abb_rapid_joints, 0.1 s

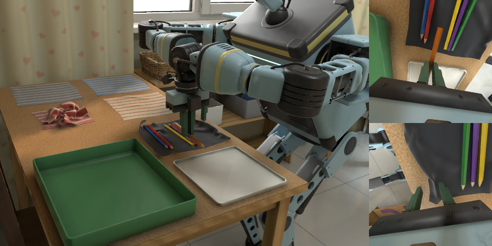R joints 124 36 -96 135 85 -85 11, 349 -111 19, 0 2 -100, 100 -2 0, 42. L joints 127 22 -88 96 94 -95 -18, 506 68 76, -4 3 -100, -100 4 4, 10. Torso joints 280. Base. Camera 1028 847 506, -50 -77 -40, -85 53 5
T_ROB_R: MoveAbsJ [124.2,35.6,-95.5,135.3,85.3,-85.3,10.9], vmax, fine, tool0;
T_ROB_R: g_MoveTo 41.9;
T_ROB_L: MoveAbsJ [126.7,22.1,-87.6,96.4,94.0,-95.2,-17.6], vmax, fine, tool0;
T_ROB_L: g_MoveTo 9.6;
Set_torso [280.4];
Set_base [0.0,0.0,0.0];

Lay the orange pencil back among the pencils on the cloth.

T_ROB_R: MoveAbsJ [125.3,35.7,-94.2,135.7,87.4,-86.0,11.0], vmax, fine, tool0;
T_ROB_R: g_MoveTo 49.9;
T_ROB_L: MoveAbsJ [127.2,25.0,-87.0,98.8,93.9,-95.3,-17.6], vmax, fine, tool0;
T_ROB_L: g_MoveTo 7.4;
Set_base [-0.1,0.0,0.0];
